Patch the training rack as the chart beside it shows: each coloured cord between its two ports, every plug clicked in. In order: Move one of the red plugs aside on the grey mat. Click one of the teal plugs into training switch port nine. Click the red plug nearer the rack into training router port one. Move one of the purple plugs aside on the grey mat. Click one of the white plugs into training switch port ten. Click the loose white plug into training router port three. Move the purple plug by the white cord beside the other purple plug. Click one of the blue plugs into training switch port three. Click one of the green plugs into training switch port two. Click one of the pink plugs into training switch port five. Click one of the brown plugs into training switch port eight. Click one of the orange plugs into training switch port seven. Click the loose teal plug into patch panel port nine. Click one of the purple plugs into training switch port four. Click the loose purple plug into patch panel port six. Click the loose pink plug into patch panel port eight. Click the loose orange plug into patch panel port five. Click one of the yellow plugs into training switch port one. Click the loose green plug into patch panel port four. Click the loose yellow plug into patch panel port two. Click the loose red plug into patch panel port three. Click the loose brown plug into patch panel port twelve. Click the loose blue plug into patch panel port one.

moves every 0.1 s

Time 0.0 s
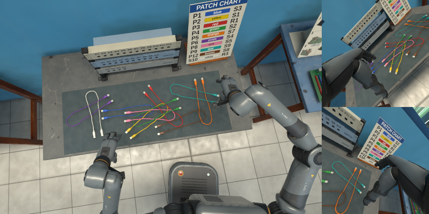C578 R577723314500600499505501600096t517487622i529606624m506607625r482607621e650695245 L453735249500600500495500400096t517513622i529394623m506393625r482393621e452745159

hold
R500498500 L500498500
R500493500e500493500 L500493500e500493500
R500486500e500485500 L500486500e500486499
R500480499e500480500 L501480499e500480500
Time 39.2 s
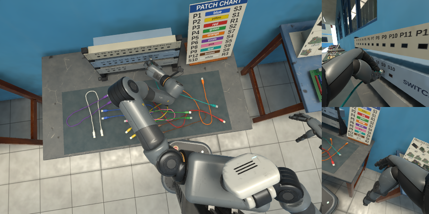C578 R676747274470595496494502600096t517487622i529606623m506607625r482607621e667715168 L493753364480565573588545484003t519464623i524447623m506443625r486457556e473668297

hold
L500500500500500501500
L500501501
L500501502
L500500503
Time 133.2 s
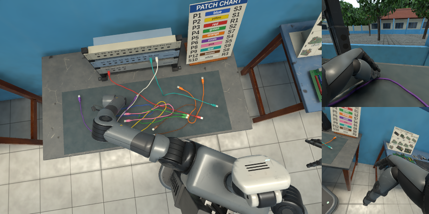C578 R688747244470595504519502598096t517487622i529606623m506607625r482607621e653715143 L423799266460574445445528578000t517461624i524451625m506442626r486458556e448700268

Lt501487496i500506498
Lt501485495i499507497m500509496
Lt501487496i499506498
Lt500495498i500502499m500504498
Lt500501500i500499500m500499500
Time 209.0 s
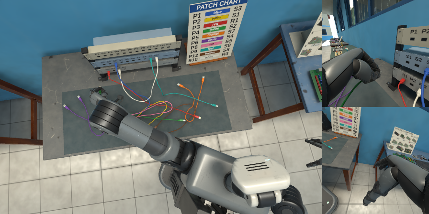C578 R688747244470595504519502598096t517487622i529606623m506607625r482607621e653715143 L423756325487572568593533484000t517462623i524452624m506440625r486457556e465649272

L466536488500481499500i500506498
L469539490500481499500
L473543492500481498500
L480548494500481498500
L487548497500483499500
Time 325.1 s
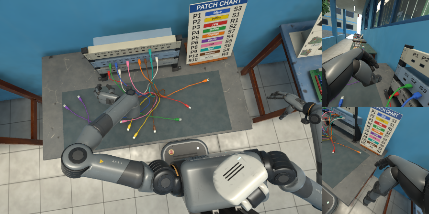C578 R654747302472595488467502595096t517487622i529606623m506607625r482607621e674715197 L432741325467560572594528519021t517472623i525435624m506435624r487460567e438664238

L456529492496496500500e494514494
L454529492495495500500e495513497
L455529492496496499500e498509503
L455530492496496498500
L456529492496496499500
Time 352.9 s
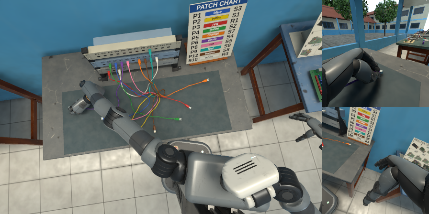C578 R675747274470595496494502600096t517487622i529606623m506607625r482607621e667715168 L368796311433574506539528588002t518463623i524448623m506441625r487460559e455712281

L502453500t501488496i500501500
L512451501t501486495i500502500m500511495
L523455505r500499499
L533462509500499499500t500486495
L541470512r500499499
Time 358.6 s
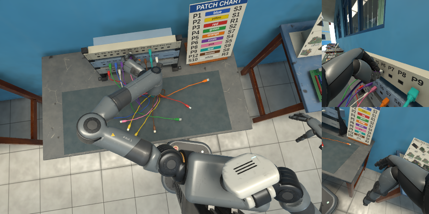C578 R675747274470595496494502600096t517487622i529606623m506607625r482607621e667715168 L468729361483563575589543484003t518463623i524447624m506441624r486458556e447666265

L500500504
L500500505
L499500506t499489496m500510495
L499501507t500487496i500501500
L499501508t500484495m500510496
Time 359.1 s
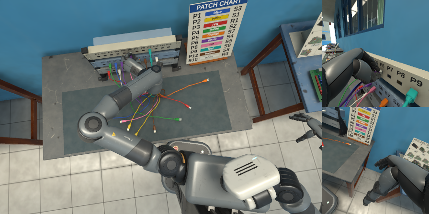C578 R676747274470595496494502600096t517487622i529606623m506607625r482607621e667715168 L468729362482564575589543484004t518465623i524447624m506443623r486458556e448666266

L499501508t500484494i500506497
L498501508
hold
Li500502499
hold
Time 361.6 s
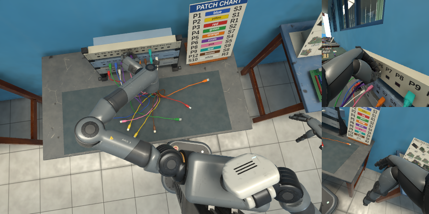C578 R676747274470595496494502600096t517487622i529606623m506607625r482607621e667715168 L468729363492565575591535480001t519464623i524451622m506442624r486458556e446666262

R499500501 L499500498500502503500
L498500498500505505500t500488496i500501500m500509496
L498500499500507506500t499491497i500500501m500508496
L499500499500507506500
R501500499 L501499500500505504500
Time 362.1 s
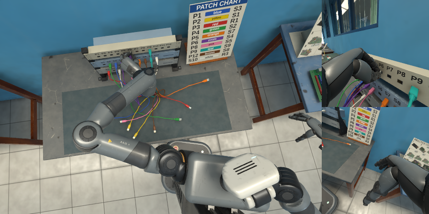C578 R675747274470595496494502600096t517487622i529606623m506607625r482607621e667715168 L468729363493564576585543471002t519463623i524450623m506441624r486458556e444667258

L501499500t499495499i500498500m500506498
hold
L500500500
hold
hold
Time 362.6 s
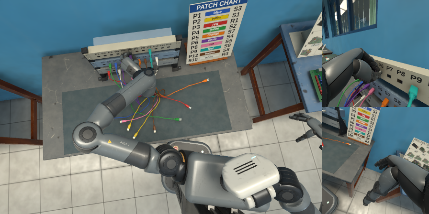C578 R676747274470595496494502600096t517487622i529606623m506607625r482607621e667715168 L468729363493564576585544470003t519464624i524448623m506442625r486458556e444667257

hold
hold
hold
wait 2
L500500499
hold
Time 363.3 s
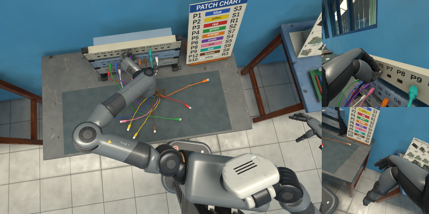C578 R676747274470595496494502600096t517487622i529606623m506607625r482607621e667715168 L468729362493564576585544470003t519464624i524448623m506441625r486458556e444667257

L501500500496498497500
L502499500493496495500
L502499501495497497500t498493498i500501500m500506497
Lt498494498
L500500500
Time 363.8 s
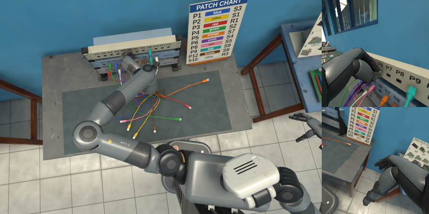C578 R676747274470595496494502600096t517487622i529606623m506607625r482607621e667715168 L468729363493570571588538471003t518464624i524448623m506441625r486458556e445667258

Lt499494498
hold
hold
hold
hold
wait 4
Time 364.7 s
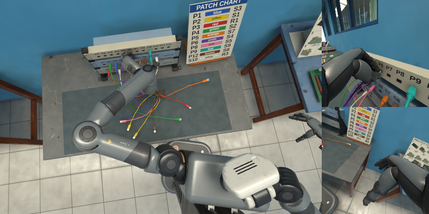C578 R676747274470595496494502600096t517487622i529606623m506607625r482607621e667715168 L468729362493570572588538471003t518464623i524449623m506441625r486458556e445667258

L500499500500498498500
L500499501499497497500
L500499501499498498500
L500500501
L500500501
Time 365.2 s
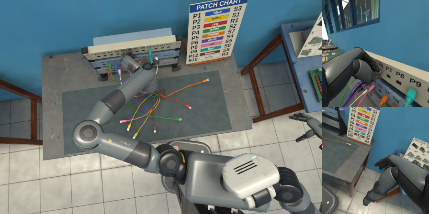C578 R676747274470595496494502600096t517487622i529606623m506607625r482607621e667715168 L468729363493570571590535474003t518464623i524449623m506441624r486458556e445666259

hold
L500500501
L500500502
L500500502
L500500502
hold
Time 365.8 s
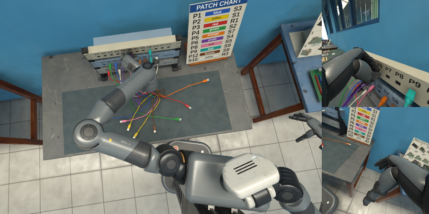C578 R676747274470595496494502600096t517487622i529606623m506607625r482607621e667715168 L468729364493570571590535473003t518465623i524449623m506441624r486458556e445666260

hold
hold
hold
L500500501501499500500
L500500503
L500500504
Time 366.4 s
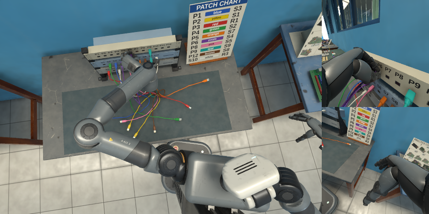C578 R676747274470595496494502600096t517487622i529606623m506607625r482607621e667715168 L468729364492570571590536475003t518465623i524449623m506442624r486458556e446666261

L500500504t501493498
L500501504t501490497m500507497
L500502504t501489496i500502499
Lt501487496m500508497
Lt501486496i500503499m500509496
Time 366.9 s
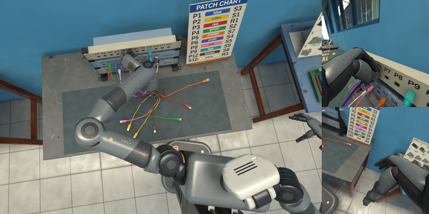C578 R676747274470595496494502600096t517487622i529606623m506607625r482607621e667715168 L468729365492570571590536475002t518464623i524450623m506442624r486458556e446666261

Lt501485495i500503499m500510496
Lm500510495
Lt501489496i500502499m500508496
Lt500496499i500501500m500503499
Lt500501500i500499500m500499500
Lt500501500i500498500
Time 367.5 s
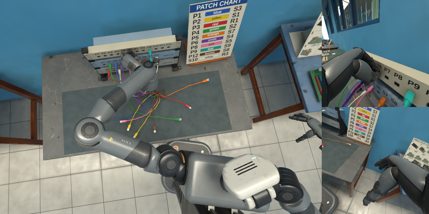C578 R676747274470595496494502600096t517487622i529606623m506607625r482607621e667715168 L468729365492570571590536475003t518465623i524450623m506441624r486458556e446666261

Lt500502500i500497500m500498500
L500500502t500502500i500496501m500498500
Lt500505500i501490501m500494500r500501502
Lt499505500i501484502m500494500r500501505
Lt499503500i502481503m500497500r500501505
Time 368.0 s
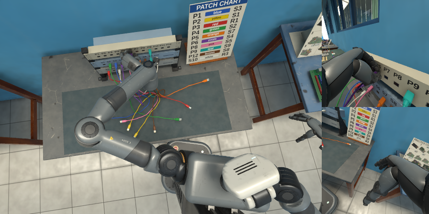C578 R676747274470595496494502600096t517487622i529606623m506607625r482607621e667715168 L468729365493570571590536474013t518470624i524447621m506435624r487458558e446666262

Li502481504r500501506
R499500501 Li502481504m500501500r500501505
Li502481504r500501504
L497500504500499500500i502481504
Li502480504r500500501
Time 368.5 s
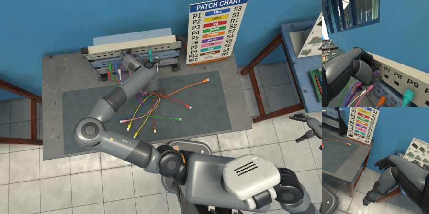C578 R676747274470595496494502600096t517487622i529606623m506607625r482607621e667715168 L469729364492570571590536475018t517471624i525439622m506435624r487460566e446666262

L498501504501499500500i502480504r500500501
L498504499507496498500i502479504
L498507494514493495500i502479504
L499510491517492494500
L500510489517492494500i501491501e507500516
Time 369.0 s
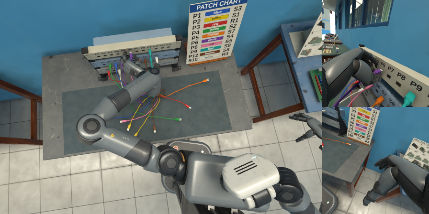C578 R675747274470595496494502600096t517487622i529606623m506607625r482607621e667715168 L468730362490558581593534488027t517471624i526420627m506435624r487460567e446667264

L502509490516492494500i499507499e513494523
L503504493516492495500i499514498e517493528
L502502497511494497500i499514498e512495520
L501501499505497498500
hold
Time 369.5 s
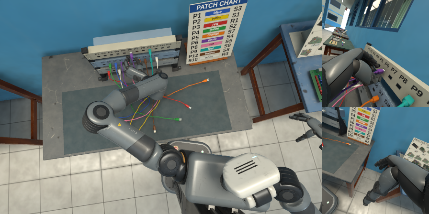C578 R676747274470595496494502600096t517487622i529606623m506607625r482607621e667715168 L469732359484539591596527506020t517471624i525434625m506435624r487460567e452665274

hold
Li500501500
L500500500
hold
hold
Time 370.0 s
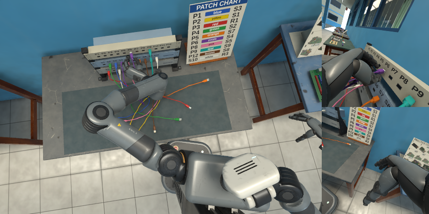C578 R676747274470595496494502600096t517487622i529606623m506607625r482607621e667715168 L469732359484539591596527506020t517471624i525435625m506435624r487460567e452665274

hold
hold
hold
hold
hold
hold
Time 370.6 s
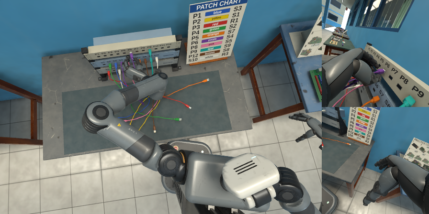C578 R675747274470595496494502600096t517487622i529606623m506607625r482607621e667715168 L469732359484539591596527506020t517471624i525435625m506435624r487460567e452665274

hold
hold
L501500497t500498500i500503500m500502500
L502500495500500501500t500495500i500505500m500504500e502496501
L501500496i500505500m500504500e503496502
Lt500496500i499505500m500504500
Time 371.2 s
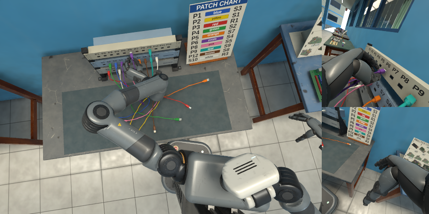C578 R675747274470595496494502600096t517487622i529606623m506607625r482607621e667715168 L469732357483539591596528506012t517467624i525439625m506438624r487460567e453664274

Lt500496500i500501500m500504500
Lt500496500m500504500
Lt500496500i500499499m500504500
L500500501t500495500m500504501
L500500502t500495500m500504501
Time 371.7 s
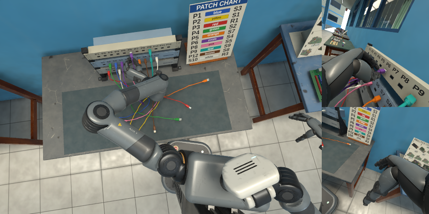C578 R675747274470595496494502600096t517487622i529606623m506607625r482607621e667715168 L469732357483539591596528506005t517463624i525438625m506444625r487460567e453664274

L500500502t500499500m500505500
L499499503i500499500m500506499
L498498505t500497499i500501500m500502499
L498498506t501491497i500503499m500502498r500500499
L498499507t501490497r500500498
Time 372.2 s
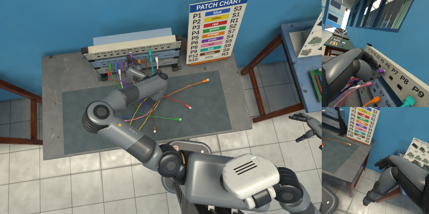C578 R675747274470595496494502600096t517487622i529606623m506607625r482607621e667715168 L469732358483539591596528506001t516461624i525438624m506450624r487460566e453664274

L498500510t502490497i500504499m500502499
L498501512t502490497m500503499r500499498
L499501513t502489497i500505499r500499498
L500502514t503488496m500503498
L501502514
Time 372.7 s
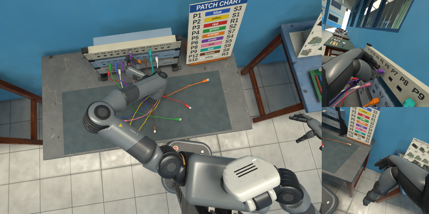C578 R675747273470595497493501600096t517487622i529606623m506607625r482607621e667715168 L468732359483539590596528506000t515460623i525438624m506450623r487459564e453664275

L502502513t503486495i499506498m500504498r500500498
L501501509
L499500503t503485495i499508498m500505498
L497500502t503484494i499509498
hold
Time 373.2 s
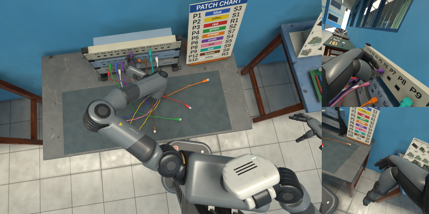C578 R676747274470595496494502600096t517487622i529606623m506607625r482607621e667715168 L469731360483539591596528506000t515459623i525437624m506450623r487459562e453664275

L498501503t504482493i499510497m500506497r500500499
hold
R499500502 L498501503t504480492i499511497m500507496r500500499
hold
Lt504479492r500500499
L498501502t503487495i499508498m500500499r500500501
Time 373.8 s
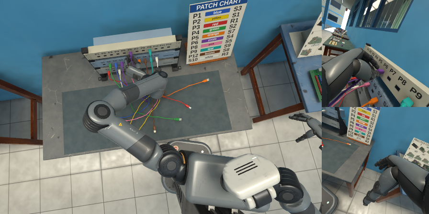C578 R676747274470595496494502600096t517487622i529606623m506607625r482607621e667715168 L469731360483539591596528506000t515458623i525437625m506452622r487459561e453664275

Lt502502499i500502499m500490501r500501504
L498501501t501512500i500499500m500486502r500501505
L499500499t501513501i500498500m500484503r500501505
L501497493t501512500m500488502r500500504
R501500499 L504492484500499500500t500505500m500495500r500500503
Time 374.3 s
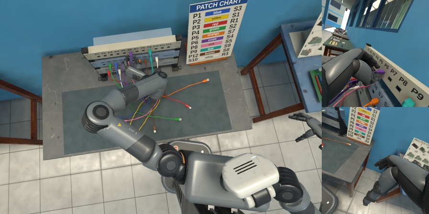C578 R675747274470595496494502600096t517487622i529606623m506607625r482607621e667715168 L468731359483539591596528506019t517471624i525435625m506436625r487460567e452664273

L507485470498493499500t500501500m500499500r500500501
L508480459496486499500r500500499
L507483454495481499500t500499500e502493499
L505490454494479499500e509489508
L501504458493479498500e521479519
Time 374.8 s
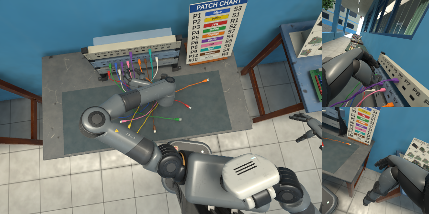C578 R676747274470595496494502600096t517487622i529606623m506607625r482607621e667715168 L471723337462545581592527528021t517472623i525435625m506435625r487460567e452661270

L496515462494480498500e529475525
L492521463495479498500e528482525
L489527462494477498500e520498523
L488531461494476497500e509509518
L487533462494476496500e501516513
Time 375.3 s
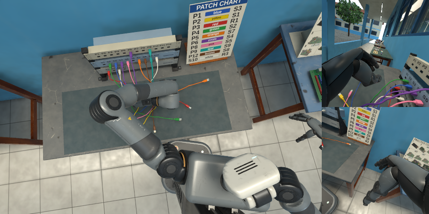C578 R676747274470595496494502600096t517487622i529606623m506607625r482607621e667715168 L466735316437554556576529558021t517472623i525435625m506435625r487460567e462656282

L487533462494476495500e496519508
L487534463495477495500
R500500500 L489537466496477494500
L490541471496477494500
L492545479496477493500
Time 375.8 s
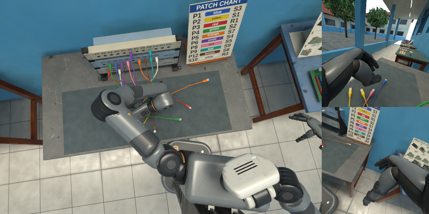C578 R676747274470595496494502600096t517487622i529606623m506607625r482607621e667715168 L460752297426563524551529581021t517472623i525435625m506435625r487460567e460667285

L494549487497477493500
L496551494498478493500
L498551499498479493500
L499544502499483494500
L499536502500490496500
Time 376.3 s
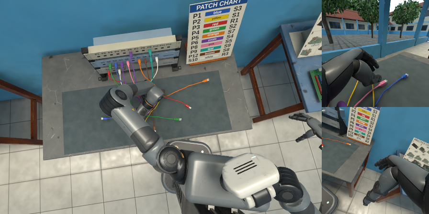C578 R675747274470595496494502600096t517487622i529606623m506607625r482607621e667715168 L458781291431572488515529594021t517472623i525435625m506435625r487460567e461684292

L499524501
L500513500500499498500
L500505500
hold
hold
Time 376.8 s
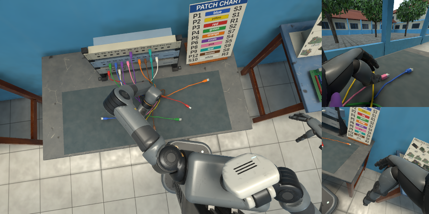C578 R675747274470595496494502600096t517487622i529606623m506607625r482607621e667715168 L458789291433573486512529595021t517472623i525435625m506435625r487460567e463689293

L499500499
L494502498501502498500
L487505498501503496500e488499489
L481509497502504493500e482502483
L479514496502505492500
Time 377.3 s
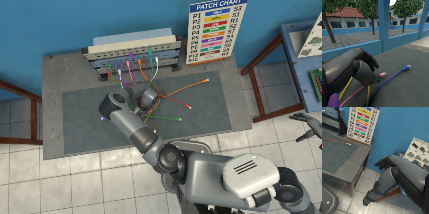C578 R676747274470595496494502600096t517487622i529606623m506607625r482607621e667715168 L452792290439578490518526595021t517472623i525435625m506435625r487460567e458689289

L485516497501503494500
L493516499
L499511501
L500507500
L500503500
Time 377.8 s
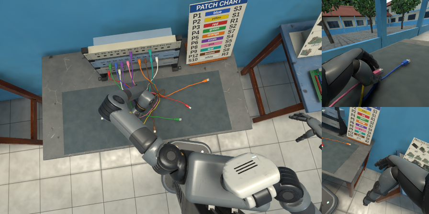C578 R676747274470595496494502600096t517487622i529606623m506607625r482607621e667715168 L449798290441581492521525595020t517471623i525435625m506435625r487460567e457692288

hold
hold
Lt499500500
hold
Lt499499500i500503500m500502500
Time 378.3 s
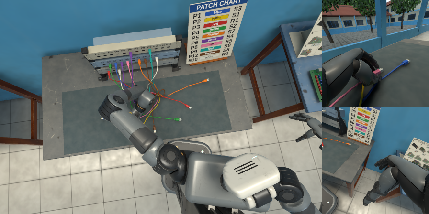C578 R676747274470595496494502600096t517487622i529606623m506607625r482607621e667715168 L449798290442581492521524595020t518471623i525435625m506435625r487460567e457692288

L499502499t499496500i499505500m500505500
L498503499i499506500m500505500
L498503498t499496500i499506500m500505500
L497504498t499496500i499506500m500505500
Lt499496500i499506500m500505500
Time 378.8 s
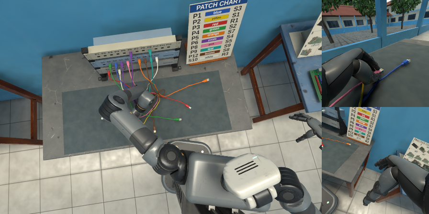C578 R676747274470595496494502600096t517487622i529606623m506607625r482607621e667715168 L449798289441581492521525595010t518468624i524443625m506441625r487460567e457692288

L498504499t499501500i499507499m500505500
Li499508499m500506500
Li499508499m500501500
Lt500492498i500504498m500502498
Lt500485496i500506497m500505497r500500497
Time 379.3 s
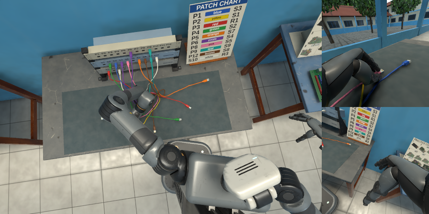C578 R676747274470595496494502600096t517487622i529606623m506607625r482607621e667715168 L449798289441581492521525595008t518469624i524446625m506444624r487460567e457692288

Lt501480494i499510495m500508496
Li499512495r500500497
Lr500500497
Lr500500497
hold
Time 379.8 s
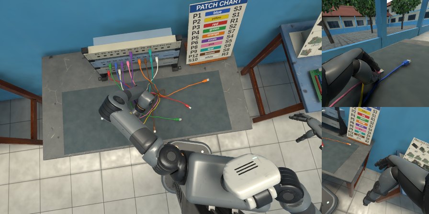C578 R676747274470595496494502600096t517487622i529606623m506607625r482607621e667715168 L449798289441580492521525595006t517467623i524446625m506444624r487460562e457692288

L498496500r500500497
L498486500500501500500e490493490
L499469500500505500500t502485496i499511496r500499497e486482483
L501456498500509500500t502488496i499510496m500507497
L501449498500513501500
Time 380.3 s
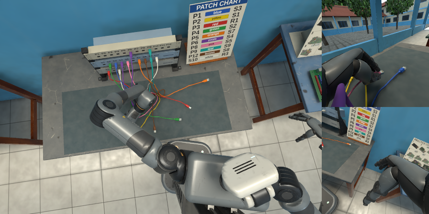C578 R675747274470595496494502600096t517487622i529606623m506607625r482607621e667715168 L449784289441581498530525592003t517466623i524450624m506443625r487459558e452684281

L501448498500516502500t502486495m500508496r500499499
L503449499500517502500t501485495i500503499m500510495
L507450501500516502500t501484495r500499499
L514452505500516502500r500499499
L522455509500517502500t501485495m500511495
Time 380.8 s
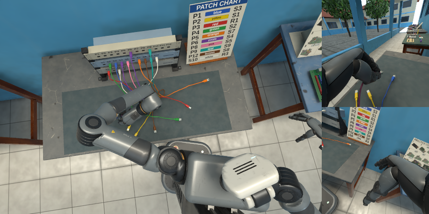C578 R675747274470595496494502600096t517487622i529606623m506607625r482607621e667715168 L453757291442580517557524579001t519465623i524452623m506443625r486457556e445672264

L530460513500517502500e505485502
L535466516500517502500e514478518
L538469519500517501500e521474525
L538471518500516501500t499487496i500502499m500510495e524473525
L538471518500516501500t499490497i500501500m500508496e525474522
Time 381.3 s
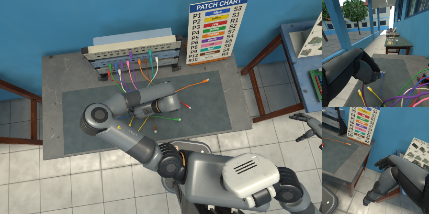C578 R676747274470595496494502600096t517487622i529606623m506607625r482607621e667715168 L473739301449579534578526557001t519465623i524452623m506443625r486457556e453660271

L538471518501517501500t499489496m500509495e525476518
L537471520501517501500t499490497e523478514
L535472524501517501500e521480510
L527476532501517500500i500500499e514485504
L518480539501517500500m500508496e507489498
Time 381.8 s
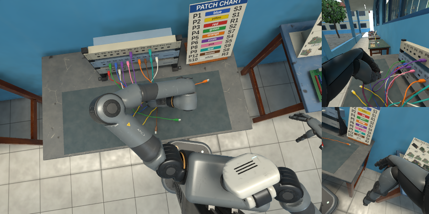C578 R676747274470595496494502600096t517487622i529606623m506607625r482607621e667715168 L490724316461578550592526531002t518466624i524451623m506444624r486457556e464649278

L506487545501517500500t499487496m500509496
L495494548501517501500t499486495i500502499m500510495
L488499550501517501500t499484494i500503499
L486504551501517500500m500511494
L486508549502517500500e485514492
